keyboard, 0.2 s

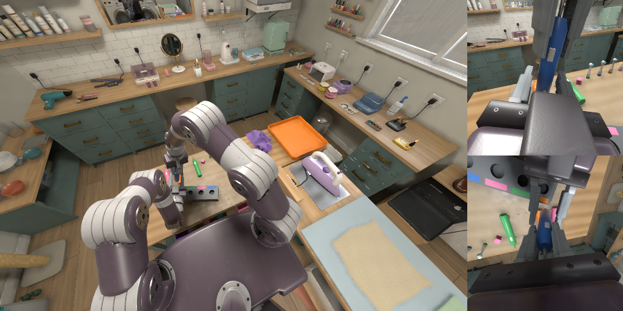R -280 662 389, -26 97 -4, -82 -24 -52, 26. L -294 714 385, -17 -1 99, 95 26 16, 44. Base. Camera 865, 0 81 58, 100 0 0

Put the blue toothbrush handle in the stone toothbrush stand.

R> a1 r1 w1 x26
